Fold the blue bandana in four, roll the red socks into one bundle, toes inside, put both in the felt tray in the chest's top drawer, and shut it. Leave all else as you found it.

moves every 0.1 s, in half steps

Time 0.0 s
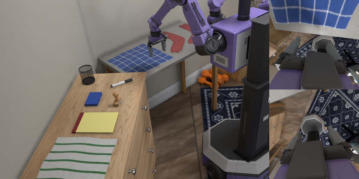C534 R605715694500600500584500555094e680626704 L507725670500600500584500555094e547618618

R500502500 L500502500
B504500502
B513500506
B526500513
B539501519
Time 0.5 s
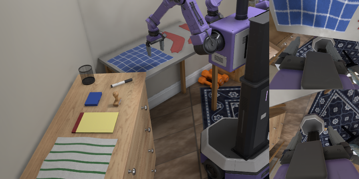C534 R600715699500600500583500556094e676625708 L502724672500600501583500556094e544618621

B550501525
L496506503 B559502528
B565502531
B568502533
R508502501 B569502532
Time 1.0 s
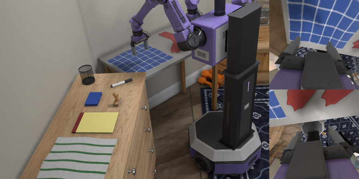C534 R569716721501600500576499565094e650626736 L475726684501600500576499565094e528618636

L516494499 B566502532
B560502529
B551501524
B541501519
L504498501 B529501513
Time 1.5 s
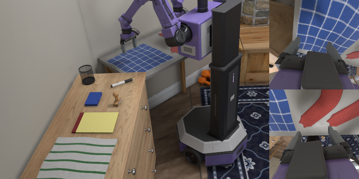C534 R550716738499600499570502571094e627626761 L460724693499600499570501571094e514616648

B516500507
hold
R491494473
L510492496
L516492513
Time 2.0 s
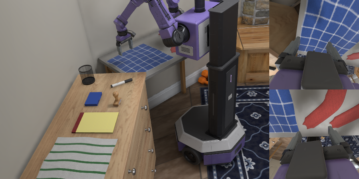C534 R544715737500600501570499572094e618624762 L454725691500600501569499572094e508616648

hold
hold
hold
hold
hold
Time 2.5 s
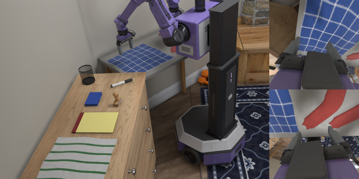C534 R544715737500600500570500572094e618624762 L453725692500600501569499572094e508616648

hold
hold
hold
R502502498 L501502496
R504502499 L502502502500502500500
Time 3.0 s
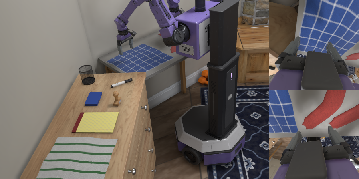C534 R544715738500600500570500572094e618624762 L454725692500600500570500572094e508616648

L500502510500512500500
L490504526500530498500
L479506544498552498500e446540540
L470510564497574496500e431554548
L461514580499592496500e420568556
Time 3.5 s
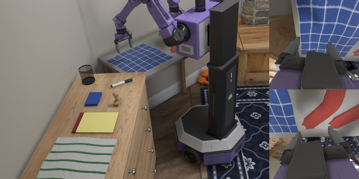C534 R544715738500600500570500572094e618624762 L451726698501600499585499553094e503619650

L452516591501606496500
L443520593501614496500
L433522586504618497500
L427526573504614497500
L422528554504608499500
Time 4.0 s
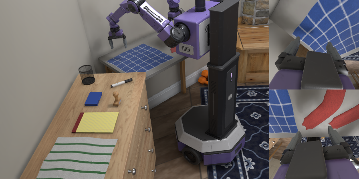C534 R544716738500600500570500572094e618624762 L437730718504600498595496470094e487634657

L420528532504598499500
L421528511502586500500
L426528494502572500500
L438526484500558500500
L454522479500542500500
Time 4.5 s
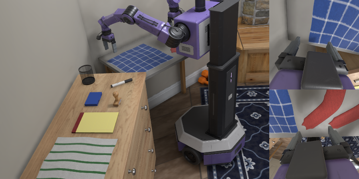C534 R544716738500600500570500572094e618624762 L421736720504600497565495424094e477650660

L473514482500526502500
hold
hold
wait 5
L507500495
hold
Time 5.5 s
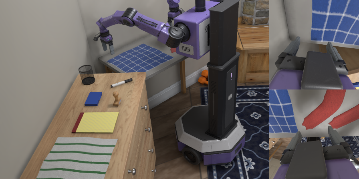C534 R544716738500600500570500572094e618624762 L418737719502600497559496419094e475653660

hold
hold
R483506507500488500496 L505502493500500500496
R462510515500474500487 L505502493500500500487
R430516528498454500500
R405522536498440500492e402560543 L505502495500500500492
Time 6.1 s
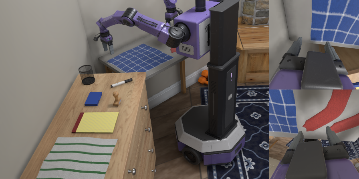C534 R537717741500600499557500582073e614626764 L419737719503600497559496419073e475653660

R388526545498430500500e390574545
R380530548498424500491e385584540 L505500495500500500491
R376530549498420502500e386590531
R376530549498420502491e386594521 L505500495500500500491
R376530549498420502500e386598509 L505500495e493544519
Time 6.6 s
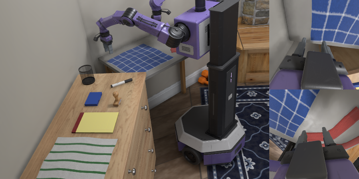C534 R512722751501600498507502600055e594640771 L419737719503600497559496419055e475653660

R376530549498420502491e386602495 L505500495500500500491
R376530549498420502500e383608481
R378532549498420502493e383612465 L505500493500500500493
R388538545498426502500e384616450
R405548538498434502500
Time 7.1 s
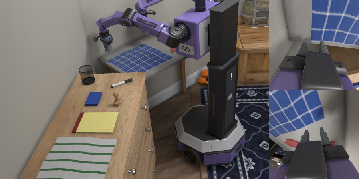C534 R487729762503600497454504589039e573658767 L418737719503600497559496419039e474654659

R439554524498456502500
R472554513500476502500
R494538503
hold
hold
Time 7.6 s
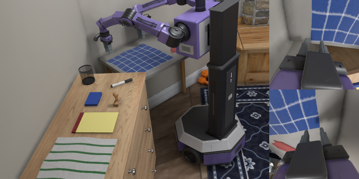C534 R481737764503600497441504581039e565668763 L419737719503600497559496419039e474654659

hold
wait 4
R508500497
hold
hold
hold
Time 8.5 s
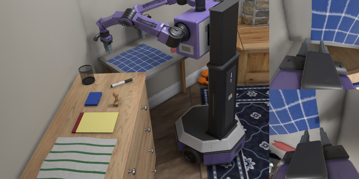C534 R481737764503600497441504581039e565668763 L419737719503600497559496419039e474654659

R503520504500498500500 L503520491498496502500
R499540506500496500500 L498540488
R495562509500494500500 L496560487498494502500
R495566509 L494564489500494502500
R499560506500496502500 L496558490
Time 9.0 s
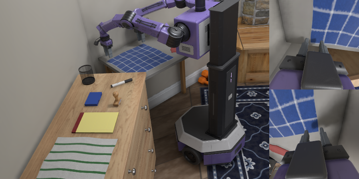C534 R479746766503600497439505579039e563673761 L417746718502600496561496421039e473658660

R503548504 L501548492
R506540499 L505538493
R508534497 L507534493
R508522497 L505522493
hold
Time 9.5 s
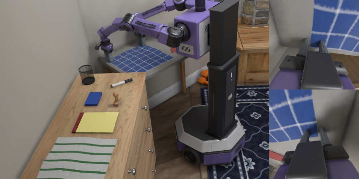C534 R479753766502600497439504579039e562677760 L417753718502600496562496421039e472663662

R508504497 L505502495
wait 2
R508508497 L505508495
R508514497 L505512495
L505514495
hold
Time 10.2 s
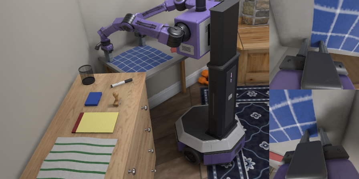C534 R479753766501600498439503579039e562677760 L417753718501600497562497421039e472663662

R508514497
hold
hold
R511514492498500498487 L509512490498500498487
R512512490498500498474 L512512486498500498474
R516512485 L515510481
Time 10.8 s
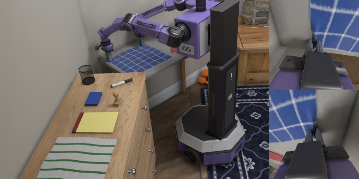C534 R479753765502600497438503579013e562677760 L417753717502600497562497421012e472662661

R514512487498500498494 L511510484498500500494
R516510485500500498494e495528493 L513508482498500498494
R514510487500500500495e495526495 L511508484498500500495
R512510488 L510508484
L508508488
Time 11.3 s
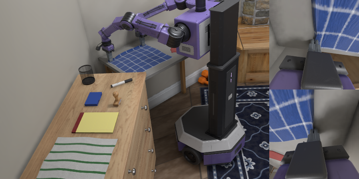C534 R481753764502600497439503579002e564676763 L419753715501600497562497421002e472659659

L507508491
hold
hold
R515492483 L513490482500498500500
R524474472500500500500 L523472470
R537448455502500502500 L535446454502500502500
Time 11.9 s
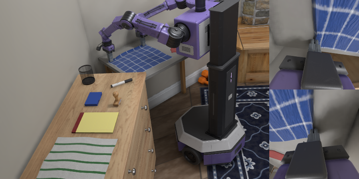C534 R482753762502600497438504579002e565674764 L420753713502600497562496422002e473656657

R547424443505500503500 L545424442505500503500
R557416430 L555416428505500503500
R562422421503498504500e533444515 L563420418504498501500
R570440409501498504500e533454515 L573440403504498499500
R578462398497498505500e533462515 L581462389503498495500
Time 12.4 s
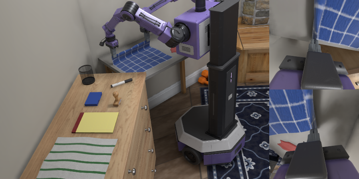C534 R492738748499600500438500578002e574659768 L431737700500600501562501422002e478637640

R585482388495498505500e528472511 L589484378503498495500
R588498382495496505500e521478507 L592500373503496493500
R584518383495496507500e511490502 L590518373505496493500
R578536387493496507500 L585536376505496491500
R570552397493496507500 L576552386505496491500
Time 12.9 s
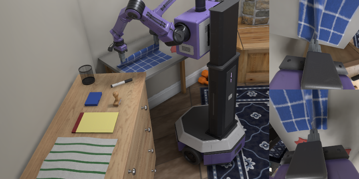C534 R509737726494600497436499577002e579651769 L448737676503600505564501423002e487628617

R563560406e479520495 L568560397
R557556419496498503500 L562556412501498496500
R555548428 L558548425
R549536441 L551536439
R540528451 L542526448
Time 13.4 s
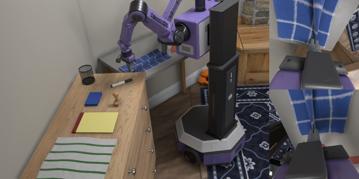C534 R520748710492600494435500576002e575651766 L461748659507600507565501424002e490627608

R531520464 L530520461e492502515
R524518474498498498515 L524518472498500498515e488502524
R522514474 L522514472497500496500e486502527
R526512471495500497522 L525510469495500497509e490498528
R532508462495500497500 L532506462495500497500e497494529
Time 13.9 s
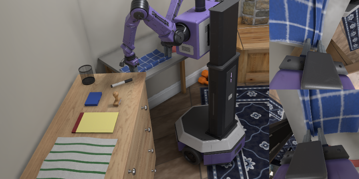C534 R526751703493599493435501576026e573651763 L466751652508600505565499424026e492626609

R535504458495500497500 L535504458495500497500e503488530
R537492457495500497500 L537492457495500497500e511484529
R532478462495500497504 L534478460495500495504e526470546
R524448474e519492515 L524448472495500497500e557448588
R511422490500500498512e534482521 L512422486498500498512e588438635
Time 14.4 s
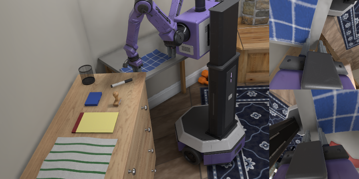C534 R532748696496599490435505576030e572649761 L473749644511599502565494424030e500619615

R489398516502500500500e545474525 L487396516501500504500e607444656
R468388540506500501505e549472524 L465384544504500510505e609464652
R452390555508500501500e544476523 L450384565504500512500e591486631
R447398560510500500500e535482516 L445394570506500511500e568500604
R454418552510500498500e522490510 L451412561506502509500e539506575
